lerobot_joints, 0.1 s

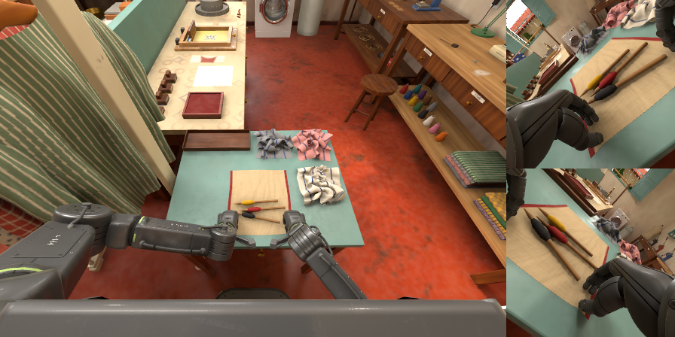R joints -14 20 -31 114 -17 -60 42, 363 -120 814, 4 0 -100, 100 0 4, 16, tips 12 24 105, 20 52 106, 5 53 105, -8 34 56, -18 33 50. L joints 44 32 -105 110 -2 -78 104, 363 67 813, 3 0 -100, -100 0 -3, 17, tips 12 -22 105, 20 -51 105, 6 -52 105, -8 -34 56, -18 -33 51. Torso joints 840. Base. Head 0 54. Camera 122 0 1500, 58 0 -81, 0 -100 0
{"right_j1.pos": -14.4, "right_j2.pos": 19.6, "right_j3.pos": -31.3, "right_j4.pos": 114.0, "right_j5.pos": -16.7, "right_j6.pos": -60.4, "right_j7.pos": 42.0, "right_grip.pos": 20, "right_thumb_x.pos": 12.2, "right_thumb_y.pos": 23.9, "right_thumb_z.pos": 105.3, "right_index_x.pos": 19.7, "right_index_y.pos": 52.3, "right_index_z.pos": 105.6, "right_middle_x.pos": 5.4, "right_middle_y.pos": 52.7, "right_middle_z.pos": 105.5, "right_ring_x.pos": -8.3, "right_ring_y.pos": 33.7, "right_ring_z.pos": 55.8, "right_little_x.pos": -17.8, "right_little_y.pos": 33.1, "right_little_z.pos": 50.0, "left_j1.pos": 44.5, "left_j2.pos": 32.3, "left_j3.pos": -105.3, "left_j4.pos": 110.4, "left_j5.pos": -2.5, "left_j6.pos": -77.5, "left_j7.pos": 103.5, "left_grip.pos": 21, "left_thumb_x.pos": 12.1, "left_thumb_y.pos": -22.0, "left_thumb_z.pos": 104.8, "left_index_x.pos": 19.8, "left_index_y.pos": -50.9, "left_index_z.pos": 105.4, "left_middle_x.pos": 5.6, "left_middle_y.pos": -52.4, "left_middle_z.pos": 105.3, "left_ring_x.pos": -8.2, "left_ring_y.pos": -33.5, "left_ring_z.pos": 55.7, "left_little_x.pos": -18.2, "left_little_y.pos": -32.9, "left_little_z.pos": 50.6, "t1.pos": 839.8, "forward.pos": 0.0, "left.pos": 0.0, "turn_left.pos": 0.0, "pan.pos": 0.0, "tilt.pos": 54.5}

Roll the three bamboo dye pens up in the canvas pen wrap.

{"right_j1.pos": -14.5, "right_j2.pos": 19.7, "right_j3.pos": -31.2, "right_j4.pos": 113.6, "right_j5.pos": -16.8, "right_j6.pos": -59.9, "right_j7.pos": 42.1, "right_grip.pos": 6, "right_thumb_x.pos": 12.2, "right_thumb_y.pos": 30.9, "right_thumb_z.pos": 104.2, "right_index_x.pos": 19.7, "right_index_y.pos": 46.3, "right_index_z.pos": 105.6, "right_middle_x.pos": 5.4, "right_middle_y.pos": 47.7, "right_middle_z.pos": 105.5, "right_ring_x.pos": -7.6, "right_ring_y.pos": 33.8, "right_ring_z.pos": 55.4, "right_little_x.pos": -17.1, "right_little_y.pos": 32.2, "right_little_z.pos": 50.7, "left_j1.pos": 44.4, "left_j2.pos": 32.2, "left_j3.pos": -105.4, "left_j4.pos": 110.1, "left_j5.pos": -2.8, "left_j6.pos": -77.4, "left_j7.pos": 103.6, "left_grip.pos": 9, "left_thumb_x.pos": 13.1, "left_thumb_y.pos": -28.0, "left_thumb_z.pos": 104.8, "left_index_x.pos": 19.8, "left_index_y.pos": -46.6, "left_index_z.pos": 105.6, "left_middle_x.pos": 5.7, "left_middle_y.pos": -47.4, "left_middle_z.pos": 105.3, "left_ring_x.pos": -8.2, "left_ring_y.pos": -33.6, "left_ring_z.pos": 55.8, "left_little_x.pos": -17.7, "left_little_y.pos": -33.1, "left_little_z.pos": 50.2, "t1.pos": 839.4, "forward.pos": -0.1, "left.pos": 0.0, "turn_left.pos": 0.0, "pan.pos": 0.1, "tilt.pos": 54.4}
